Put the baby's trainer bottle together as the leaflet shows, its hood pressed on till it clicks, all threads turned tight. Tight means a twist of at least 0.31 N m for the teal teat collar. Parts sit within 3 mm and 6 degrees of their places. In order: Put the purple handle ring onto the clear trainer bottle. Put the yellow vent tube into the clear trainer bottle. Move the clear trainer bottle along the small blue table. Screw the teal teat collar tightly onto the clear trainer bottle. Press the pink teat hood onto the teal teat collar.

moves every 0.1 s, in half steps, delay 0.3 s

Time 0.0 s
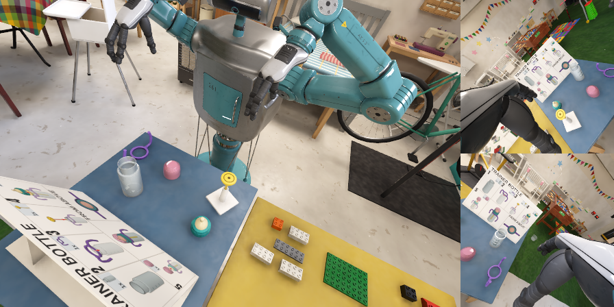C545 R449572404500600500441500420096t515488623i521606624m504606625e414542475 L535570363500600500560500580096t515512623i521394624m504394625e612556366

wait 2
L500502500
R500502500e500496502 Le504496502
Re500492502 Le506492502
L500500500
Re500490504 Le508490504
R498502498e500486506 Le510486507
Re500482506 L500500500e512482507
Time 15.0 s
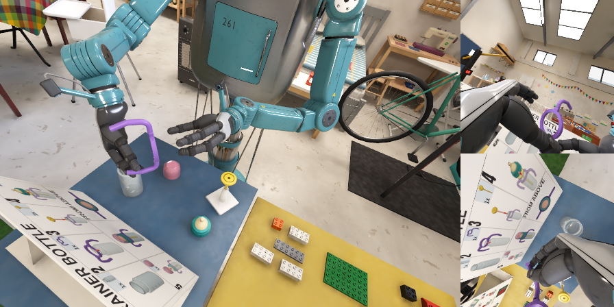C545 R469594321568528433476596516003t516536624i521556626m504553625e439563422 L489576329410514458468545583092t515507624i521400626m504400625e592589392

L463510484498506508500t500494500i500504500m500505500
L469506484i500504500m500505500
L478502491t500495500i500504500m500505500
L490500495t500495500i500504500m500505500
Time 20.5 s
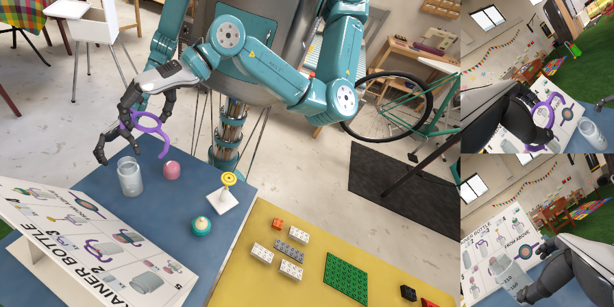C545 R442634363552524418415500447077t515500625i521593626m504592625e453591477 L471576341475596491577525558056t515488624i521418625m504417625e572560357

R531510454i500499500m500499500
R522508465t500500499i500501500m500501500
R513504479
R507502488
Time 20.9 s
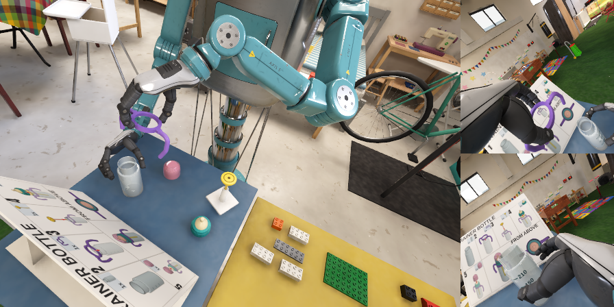C545 R450636351552523418416500446072t515503625i521590625m504590625e458593466 L471576341475596491577525559056t515488624i521418625m504417625e572560357

R502502496
Rt500500501
hold
hold
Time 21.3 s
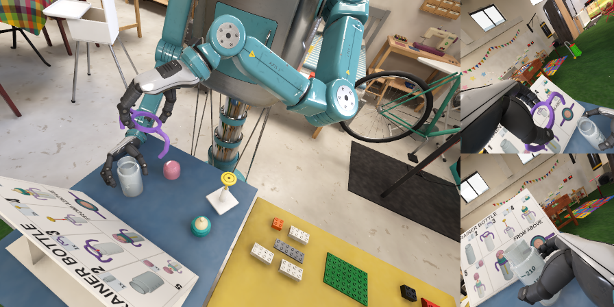C545 R452637346552524418415500447073t515503624i521591626m504591625e461592459 L471576341475596491577525558056t515488624i521418625m504417625e572560357

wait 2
Rt500503500i500496500m500495500
R500500502502500502500
Ri500496500m500495500
Rt500503500i500495500m500495500 Lt502486499
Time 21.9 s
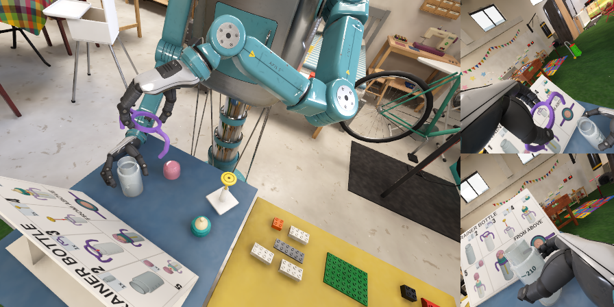C545 R453637346552524418415500447073t515503625i521591626m504591625e461592459 L471576341475596491577525558056t515488624i521418625m504417625e572560357

Rm500495500
Rt500503500i500495500m500495500
Rt500503500i500495500m500495500
Rt500503500i500495500m500495500
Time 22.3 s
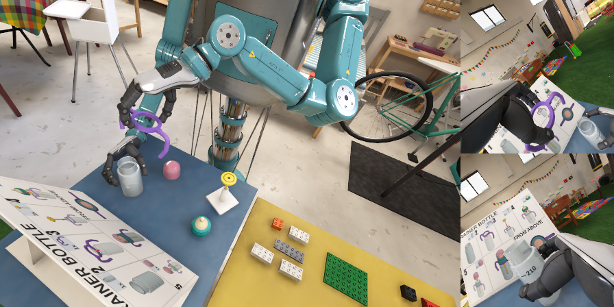C545 R453637347552525418415500447063t515506625i521585625m504584625e461593460 L471576341475596491577525559056t516488624i521418625m504418625e572560357

Rt500503500i500495500m500495500
Rt500498500i500495500m500501500
Rt500512499i500493499m500497499
Rt501527496i499486497m500492498
Rt503538492i499479495m500488497
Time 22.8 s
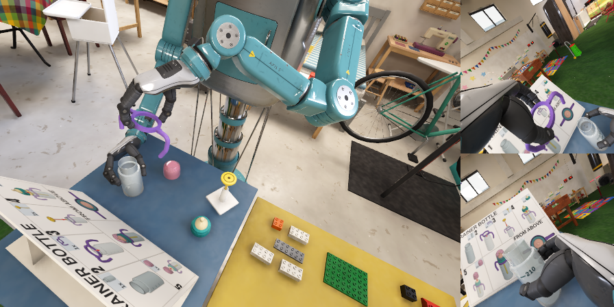C545 R452637347552525418415500447055t515508625i521578626m504578625e461593460 L471576341475596491577525558056t516488625i521418625m504418625e572560357

Rt503535493
Rt503537491i500475494m500485496
hold
Rm501486497
R500498500 Lt499486498m501506499
R500494500
R500482500500498500500
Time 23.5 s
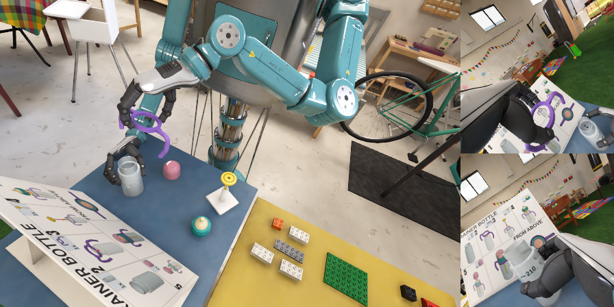C545 R452637347552525418415500447051t515511624i522577625m504577625e461593460 L471576341475596491577525558056t516488625i521418625m504418625e572560357

R500470498500496500500
R496456496500488504500
R495446490498480508500
R497448482497470514500
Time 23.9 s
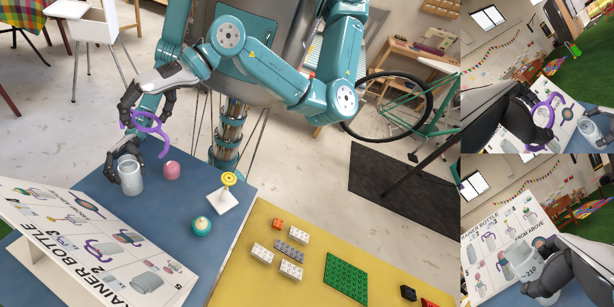C545 R453635346552525419416500446051t515511624i522577625m505578625e460593461 L471576341475596491577525558056t515488624i521418625m504417625e572560357

R505458474495462520500 L500500500502500500500
R516468471495458524500 L500500498504500498500
R526476469497458524500 L498502498506502496500
R528476473499464518500 L496504498515504491500
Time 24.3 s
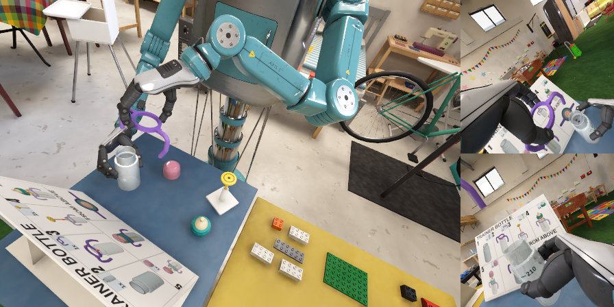C545 R453624344563529428427493432051t515511624i522577625m505578625e447589462 L471576341475596491577525558056t515488624i521418625m504417625e572560357

R523474479501472514500 L494508496523504487500t501486499
R517474489502482508500 L490518495523504487500
R510476497502492504500 L488530497519504491500
R508480500 L488542495510502495500
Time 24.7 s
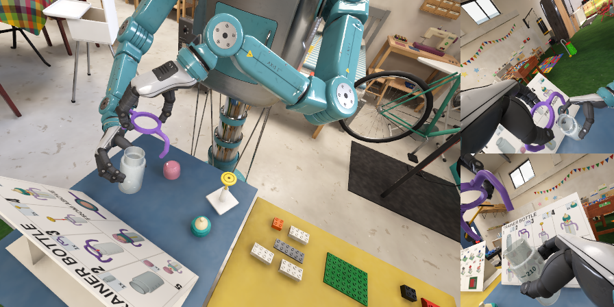C545 R458620339575537445448482417051t515511624i522577625m505578625e434579450 L471577341478598497579519559056t515488624i521418625m504417625e570558356

R504480500 L488548495
R504484502 L488544497
R502488500 L490534497
R502494500 L494520498
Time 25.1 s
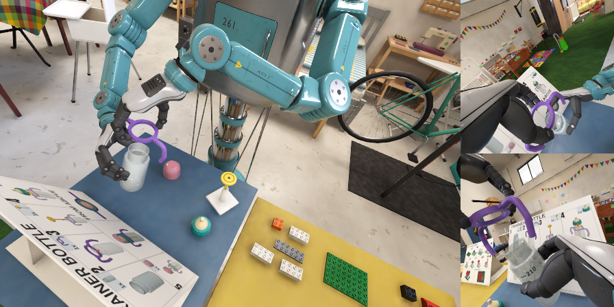C545 R461615338578541452456481412051t515511624i522577625m505578625e429574448 L468584340486598511581505558056t515488624i521418625m504417625e565557357

L498508500
L500502500
hold
hold
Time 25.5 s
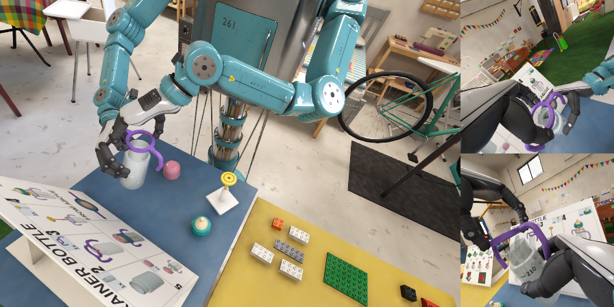C545 R461613338578541452456481412051t515511624i522577625m505578625e428573448 L467591340486598511581505558056t515488624i521418625m504417625e564560359

L500502500500498498500
Rt504537491i498476494m500485496 L498504500502496496500
L496506500
L496508500
L498510500
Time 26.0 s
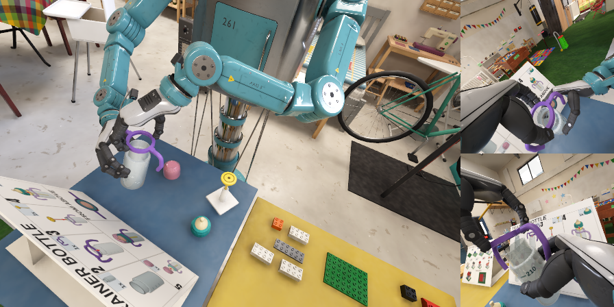C545 R461613338578541452456481412051t515511624i522577625m505578625e428573448 L467591340487598511580504559056t515488624i521418625m504417625e564560359

L498510500
L498508500
L498506502
L502504504
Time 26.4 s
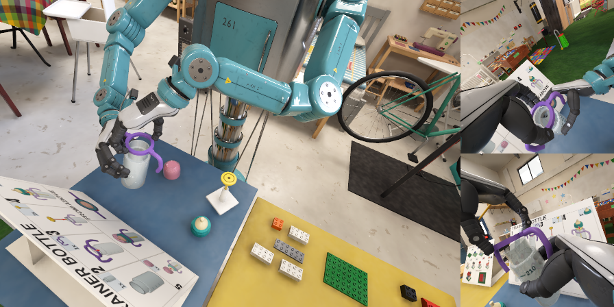C545 R461613338578541452456481412051t517511624i521577625m504577625e428573448 L466593340487598512580503560056t515488624i521418625m504417625e563560359

L504504506
L504506506498500500500
R498498500 L502506506496498502500t502486499
L500508504490498505500
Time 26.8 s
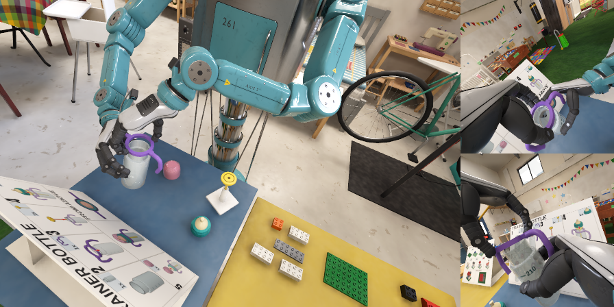C545 R461613338578541452456481412051t516511624i521577625m504577625e428573448 L466594340487599512580503560056t515488624i521418625m504417625e563561360

L500512502481496509500
L500512502479496511500e520518507
L500510500481496511500
L498510500486498507500
